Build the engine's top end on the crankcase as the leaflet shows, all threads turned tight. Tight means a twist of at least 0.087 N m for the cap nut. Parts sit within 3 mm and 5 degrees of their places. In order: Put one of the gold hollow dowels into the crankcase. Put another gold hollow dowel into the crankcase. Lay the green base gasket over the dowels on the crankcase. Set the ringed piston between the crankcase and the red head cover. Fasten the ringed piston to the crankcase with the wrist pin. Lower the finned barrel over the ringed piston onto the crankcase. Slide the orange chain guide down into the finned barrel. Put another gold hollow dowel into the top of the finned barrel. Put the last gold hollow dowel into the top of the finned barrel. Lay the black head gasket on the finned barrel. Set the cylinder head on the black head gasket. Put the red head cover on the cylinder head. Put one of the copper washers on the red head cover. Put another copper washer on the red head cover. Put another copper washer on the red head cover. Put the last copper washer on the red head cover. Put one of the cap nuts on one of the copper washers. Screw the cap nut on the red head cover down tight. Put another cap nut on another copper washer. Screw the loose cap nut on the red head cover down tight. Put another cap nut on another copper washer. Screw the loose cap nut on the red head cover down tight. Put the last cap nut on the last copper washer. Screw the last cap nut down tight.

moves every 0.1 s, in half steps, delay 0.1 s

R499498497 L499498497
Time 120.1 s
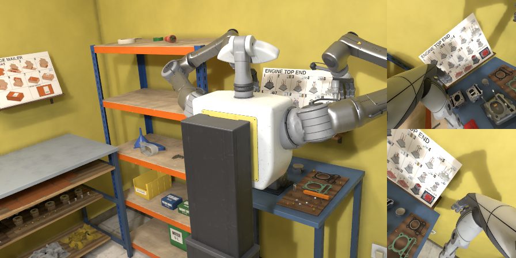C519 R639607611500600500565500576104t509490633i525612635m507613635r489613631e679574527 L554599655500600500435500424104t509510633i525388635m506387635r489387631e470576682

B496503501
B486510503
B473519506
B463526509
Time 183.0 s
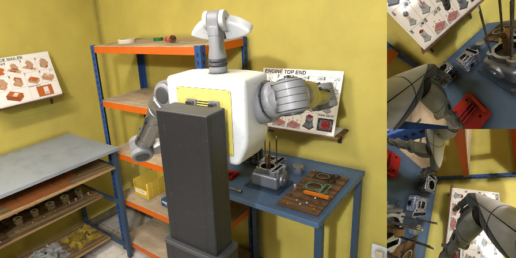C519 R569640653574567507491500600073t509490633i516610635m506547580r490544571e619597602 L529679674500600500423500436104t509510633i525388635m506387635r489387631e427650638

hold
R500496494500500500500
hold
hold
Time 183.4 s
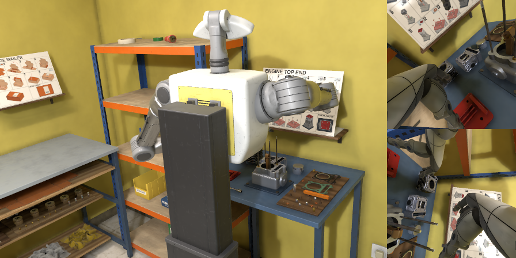C519 R570641654574567506491500600073t509490633i516610635m506547580r490544571e619597602 L530679675500600500423500436104t509510633i525388635m506387635r489387631e427650638

R513498511501496504500t500503501i501500500
R531498529499492510500t501506501i500497501
R549502537499486516500t501509501i500493501
R559508532500480521500t502511500i500492500
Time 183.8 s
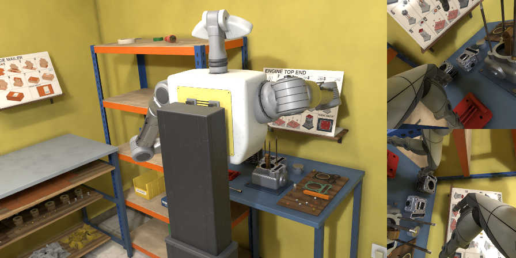C519 R573641658571570509487500599067t509494634i516607636m506547580r490544571e626595597 L530679675500600500423500436104t509510633i525388635m506387635r489387631e428650638

R565524502499478523500t502510499i500491499e586496423
R562540470496478524500t502509499i500492499e587510406
R561552448496478526500t502509496i500491496e587518389
R562558438496478526500t502509493i500490493
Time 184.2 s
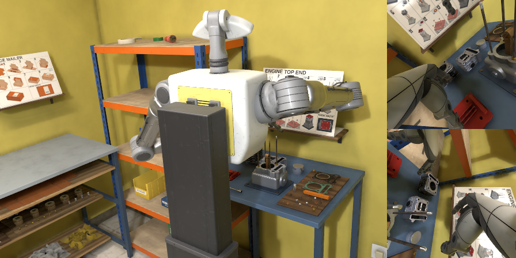C519 R586648658556581517472500596049t511507633i516596635m506547580r490544571e644596578 L530679675500600500423500436104t509510633i525388635m506387635r489387631e427651638

R563560436494478525500t503510490i500490490
R561560436494476525500t502510492i500491492
R561558436494476525500t502510495i500491495
R563560436492478525500t501508498i501490498e540486385
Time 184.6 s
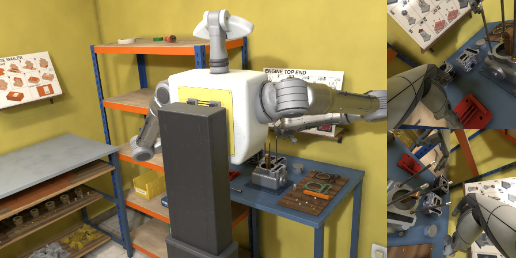C519 R597660647540589521458498591031t514518624i517583626m506547580r490544571e655599557 L530679675500600500423500436104t509510633i525388635m506387635r489387631e427650638

R563560436490480524500i501491499e529474404
R560562438490478524500i501490500
R560562440488478523500t500502500i500495500
R560562438486478523500t501504500i501495500
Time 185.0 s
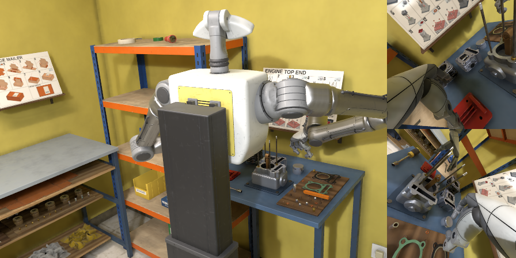C519 R611675632518597519442495581017t516526622i518571624m506547580r490544571e662593533 L530679675500600500423500436104t509510633i525388635m506387635r489387631e427650638

R560560440486478523500t501507500i501495500
R559560441487478521500t502509500
R560556446487480519500t501504500
R556548451488484517500t501504500e486442588
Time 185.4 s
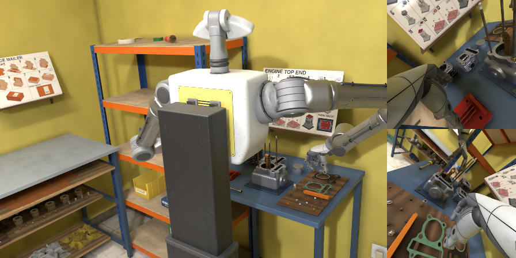C519 R623689619500599512430491571007t517533622i519566624m506547580r490544571e663579539 L530679675500600500423500436104t509510633i525388635m506387635r489387631e427650638

R541532463489488513500i500496499m500500499e486472569
R525520475491490508500t500501500i500499499m501500500e491498541
R511512485t500501500i500498499
R503506490497498501500i500501500m500500501
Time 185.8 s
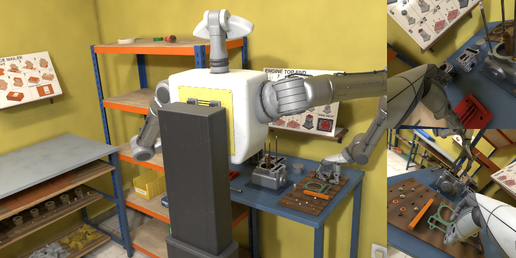C519 R631696612490599505425489565004t517536622i519564623m507547579r490544571e661576547 L530679675500600500423500436104t509510633i525388635m506387635r489387631e427650638

Re499506504
R499500497
hold
hold
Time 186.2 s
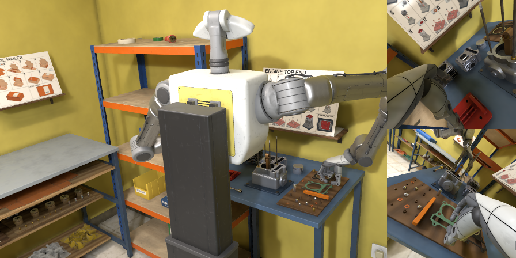C519 R631697611490599504425490565004t517536622i519565623m507547580r490544571e661577547 L530679675500600500423500436104t509510633i525388635m506387635r489387631e427650638

hold
hold
R498498499
R497498501
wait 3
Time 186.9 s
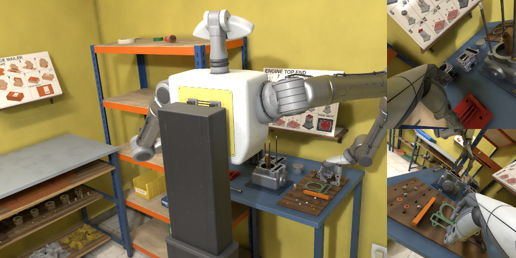C519 R631697611490599504425490565004t517536622i519565623m507547580r490544571e661577547 L530679675500600500423500436104t509510633i525388635m506387635r489387631e427650638

R491512495500498500500
R486524491500496500500
R488526492500496500500
R493518496
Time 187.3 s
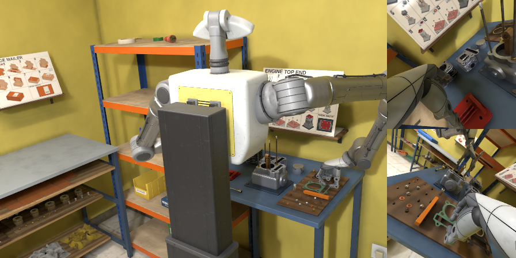C519 R629701610490599504424490564004t517536622i519565623m507547580r490544571e661580548 L530679675500600500423500436104t509510633i525388635m506387635r489387631e427650638

R495516496
R497514497
hold
R498500499
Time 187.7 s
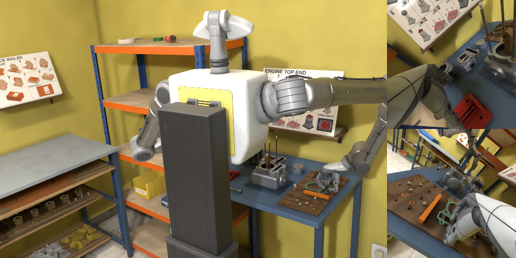C519 R629704610490599504423489563004t517536622i519565623m507547580r490544571e661583548 L530679675500600500423500436104t509510633i525388635m506387635r489387631e427650638

Rt500501500i500499500
Rt501504500i500496500
hold
Rt500502499i500498499
Rt500503499i500496498m500500497r500500497
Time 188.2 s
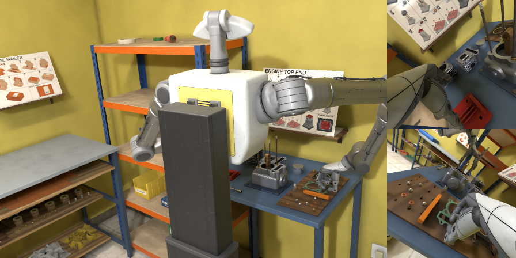C519 R629704610490599504423489563000t518540621i519561623m507547579r490544570e661583548 L530679675500600500423500436104t509510633i525388635m506387635r489387631e427650638

Rt500499500i499500500m500500501r500500501
Rt500502500i500497500m500500499r500500499
Rt500502500i500498500m500500497r500501498
Rr500500497
Rt500499501i500501501m500500502r500500502
Rt500499501m500500502
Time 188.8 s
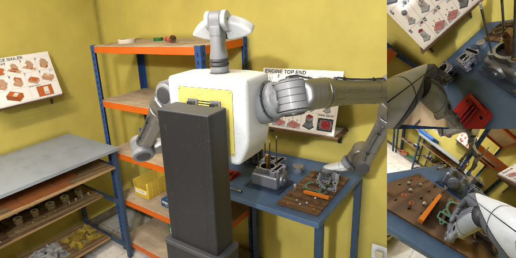C519 R629704610490599504423490563000t518542621i519559623m507547576r490544568e661583548 L530679675500600500423500436104t509510633i525388635m506387635r489387631e427650638

Rm500500502
Rm500501502
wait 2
Rt500503500i500496500
Rt501505500i501495500
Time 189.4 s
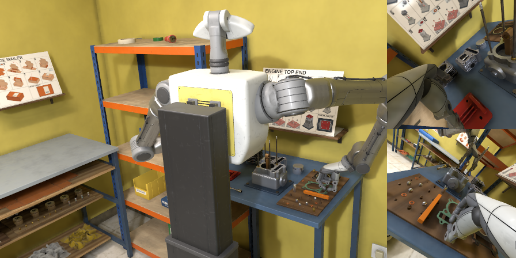C519 R629704610490599504423490563000t518541622i519561624m507547580r490544571e661583548 L530679675500600500423500436104t509510633i525388635m506387635r489387631e427650638

Ri501495499
Rt500503499i500497498m500500499r500500499
Rt500504498i500496497m500500496r500500497
hold
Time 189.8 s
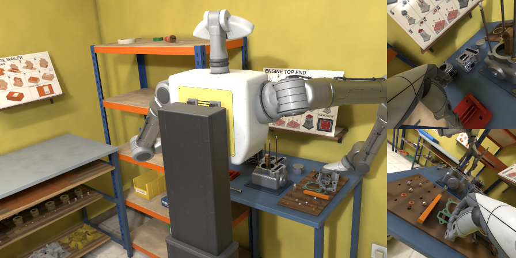C519 R629704610490599504423490563000t519544623i519557624m507547580r490544571e661583548 L530679675500600500423500436104t509510633i525388635m506387635r489387631e427650638

Ri501495498m500500497r500500497
R499494497m500500497r500500497
R499484497m500500497r500500497
R499474497m500500497r500500497
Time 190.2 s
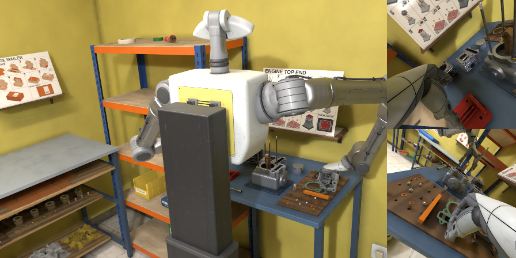C519 R629703610490599504423489563000t519544622i520557624m507547576r490544567e661583548 L530679675500600500423500436104t509510633i525388635m506387635r489387631e427650638

R498472499m500500497r500501498
R494470500
R489462503502500501500r500501499
R480448508
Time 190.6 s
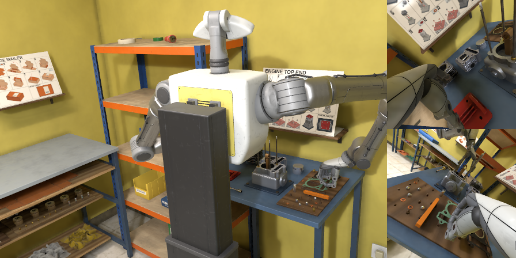C519 R628697610490599504423489563000t519544622i520557624m507548572r490545564e662576546 L530679675500600500423500436104t509510633i525388635m506387635r489387631e427650638

R469430511501500503500
R462414515503500503500
R457408515503502505500
R457408515503502505500
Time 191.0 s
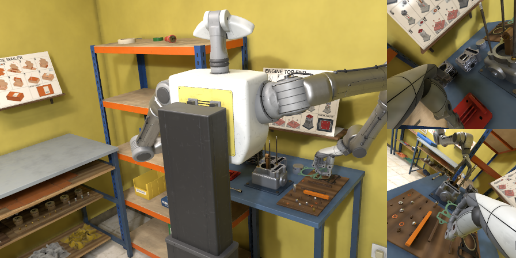C519 R621681613489599506424487564000t519544622i520557624m507548572r490545564e662564544 L530679675500600500423500436104t509510633i525388635m506387635r489387631e427650638

R459408516t500504499
R458408518503500505500
R456406517503502505500
R455414517
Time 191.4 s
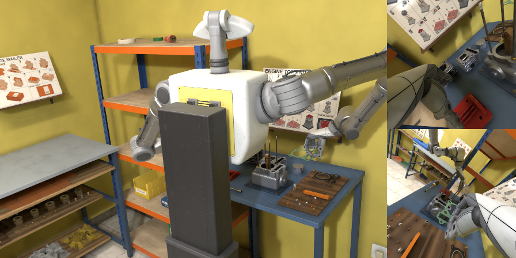C519 R612660617486599508425484564000t519544622i520557624m507548572r490545564e660551542 L530679675500600500423500436104t509510633i525388635m506387635r489387631e427650638

R447426521503500503500
R437442526503500505500
R427462529503502505500
R420478533503502503500
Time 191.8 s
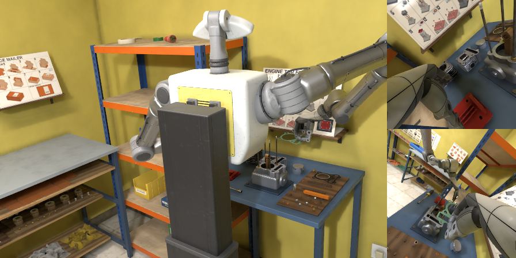C519 R600646623484598510426481565000t519544622i520557624m507548572r490545564e658546544 L530679675500600500423500436104t509510633i525388635m506387635r489387631e427650638

R418490532
R430498528503500503500
R452500518
R472500508
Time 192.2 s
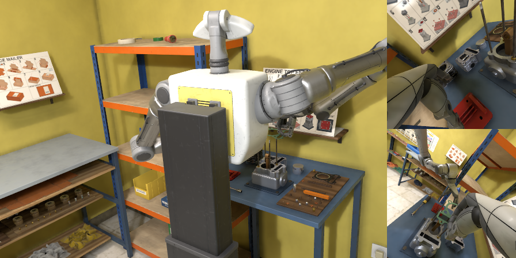C519 R584644630482598511427479565000t519544622i520557624m507548572r490545564e658555551 L530679675500600500423500436104t509510633i525388635m506387635r489387631e427650638

R487500502
R494500498502502501500
R498498499
R499498497502500501500
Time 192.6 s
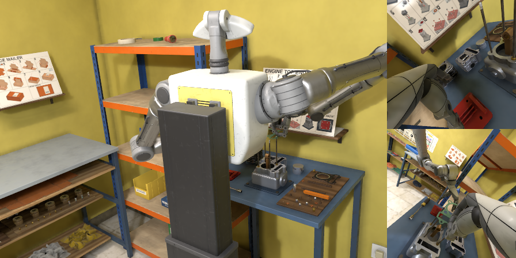C519 R581644631482598512427479565000t519544622i520557624m507548572r490545564e659557552 L530679675500600500423500436104t509510633i525388635m506387635r489387631e427650638

R499500497
hold
hold
hold
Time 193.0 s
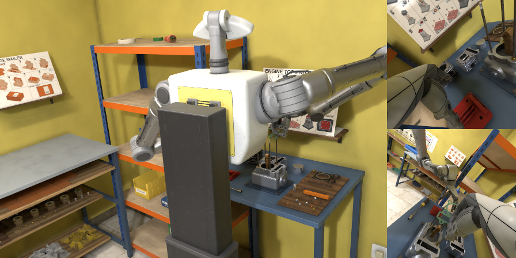C519 R581644631482598512427478565000t519544622i520557624m507548572r490545564e659558551 L530679675500600500423500436104t509510633i525388635m506387635r489387631e427650638

R499500497497498501500
R499502497493496502500
R500502500491496501500
R500502500491496501500
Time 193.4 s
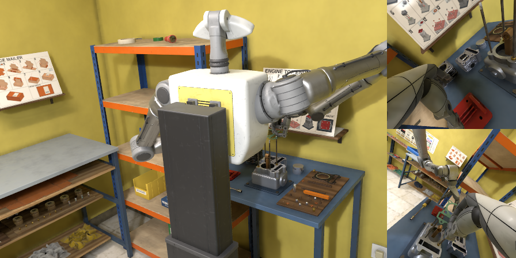C519 R581645631480598508426480564000t519544622i520557624m507548572r490545564e657553555 L530679675500600500423500436104t509510633i525388635m506387635r489387631e427650638

R500502500489496501500
R500502500489496501500
R500502500491498501500
R499504497493498502500
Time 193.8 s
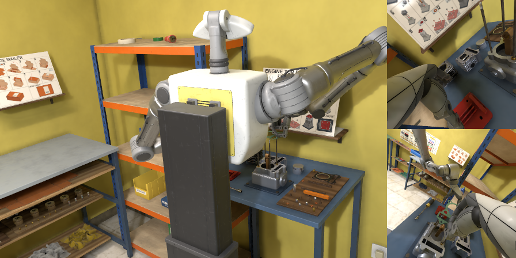C519 R581645631479598500425484563000t519544622i520557624m507548572r490545564e652545562 L530679675500600500423500436104t509510633i525388635m506387635r489387631e427650638

R501510496
R501514496
R501512498
R501508498
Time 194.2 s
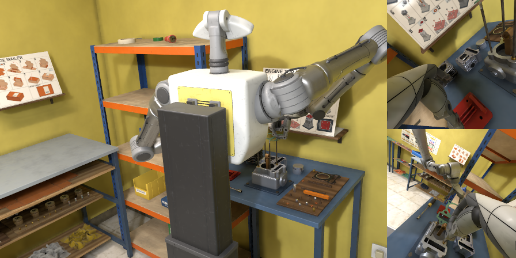C519 R581648631478598499424484563000t519544622i520557624m507548572r490545564e651546564 L530679675500600500423500436104t509510633i525388635m506387635r489387631e427650638

R498504499
R496502499
R497500497
R497500495
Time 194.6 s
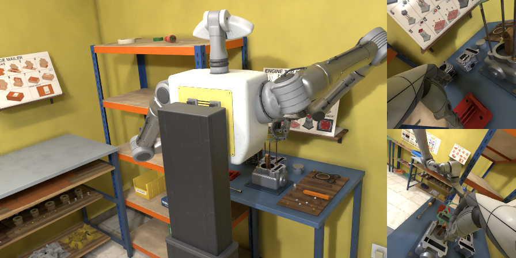C519 R581649631479598499424484563000t519544622i520557624m507548572r490545564e651547564 L530679675500600500423500436104t509510633i525388635m506387635r489387631e427650638

hold
R500502494
R502502494
hold
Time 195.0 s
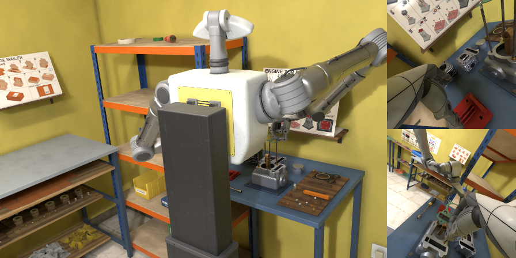C519 R581650631478598499424484563000t519544622i520557624m507548572r490545564e652548564 L530679675500600500423500436104t509510633i525388635m506387635r489387631e427650638

R501500498
R501502498
hold
R498502499
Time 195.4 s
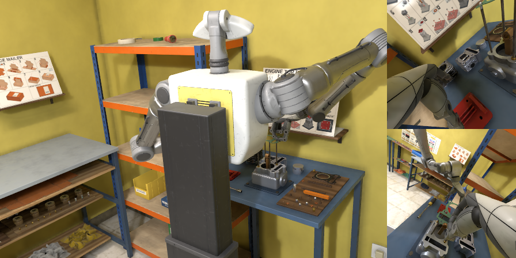C519 R581650631478598499424484563000t519544622i520557624m507548572r490545564e652548564 L530679675500600500423500436104t509510633i525388635m506387635r489387631e427650638

R498504499
R499506497
R499506497
R501504498
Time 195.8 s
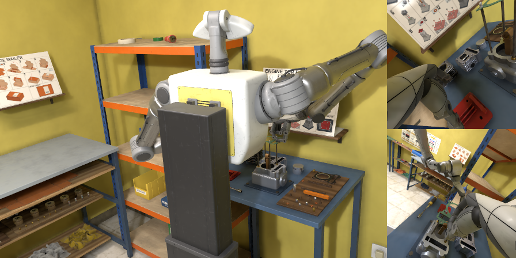C519 R581652631478598499424484563000t519544622i520557624m507548572r490545564e652550564 L530679675500600500423500436104t509510633i525388635m506387635r489387631e427650638

R501502498
R499502496
hold
hold
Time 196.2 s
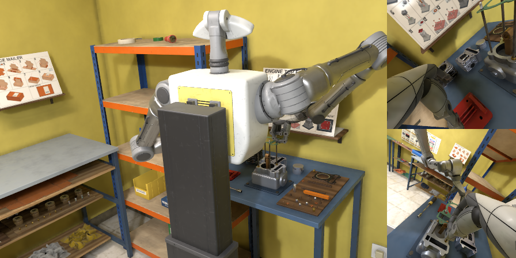C519 R581652631478598499424484563000t519544622i520557624m507548572r490545564e652551564 L530679675500600500423500436104t509510633i525388635m506387635r489387631e427650638

hold
hold
hold
R501498498
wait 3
R499514496503500499500
R499528496504500499500
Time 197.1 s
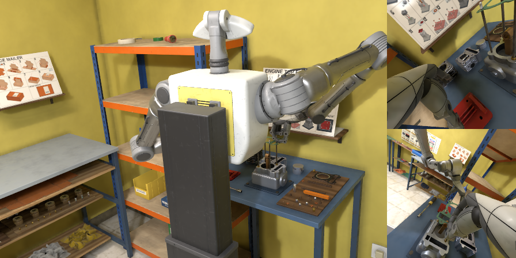C519 R581653631479598499424484563000t519544622i520557624m507548572r490545564e653553564 L530679675500600500423500436104t509510633i525388635m506387635r489387631e427650638

R501534496506500502500
R501536496
R499544496
R499548497502500501500
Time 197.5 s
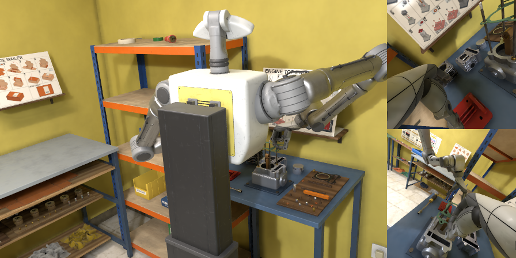C519 R581662631478598501424482563000t519544622i520557624m507548572r490545564e655564563 L530679675500600500423500436104t509510633i525388635m506387635r489387631e427650638

R499552497
R499552497
R499550497
R501548498
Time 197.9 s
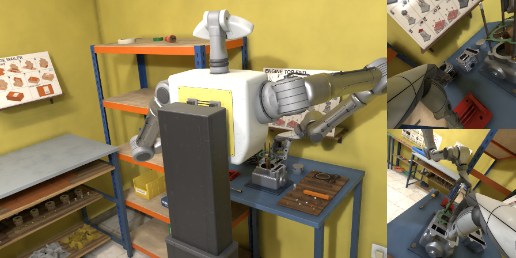C519 R581674631478597502424482563000t519544622i520557624m507548572r490545564e656576563 L530679675500600500423500436104t509510633i525388635m506387635r489387631e427650638

R499538496
R499526497
R499514497
R501506498
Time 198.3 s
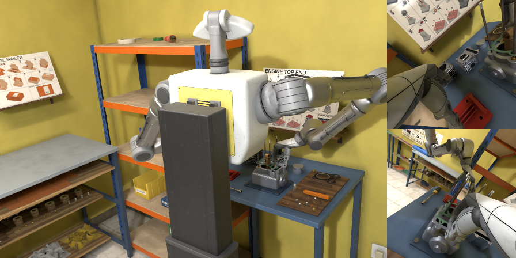C519 R581680631478597502424482563000t519544622i520557624m507548572r490545564e656581563 L530679675500600500423500436104t509510633i525388635m506387635r489387631e427650638

hold
R499500497
hold
hold
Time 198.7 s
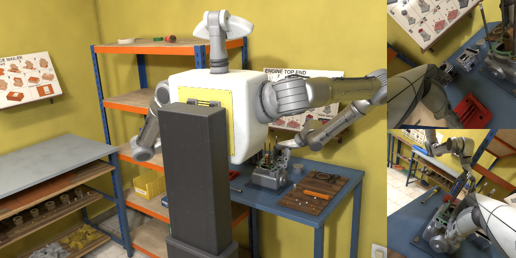C519 R581681631478597502424482563000t519544622i520557624m507548572r490545564e656582563 L530679675500600500423500436104t509510633i525388635m506387635r489387631e427650638

hold
R499504496502500501500
R500510494
R502510494502500501500
R499506496
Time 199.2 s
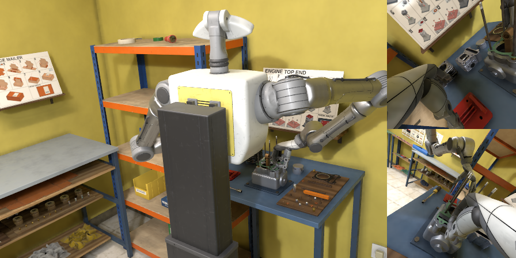C519 R581682631478597503424481562000t519544622i520557624m507548572r490545564e656585562 L530679675500600500423500436104t509510633i525388635m506387635r489387631e427650638

R499504497
R498504499
hold
R501500498
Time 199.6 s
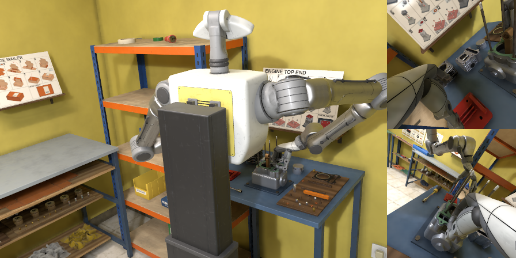C519 R581684630477597503424480562000t519544622i520557624m507548572r490545564e656586562 L530679675500600500423500436104t509510633i525388635m506387635r489387631e427650638

hold
hold
hold
Ri500497498m500500501
Rt500500499i500501499m500500502r500499503
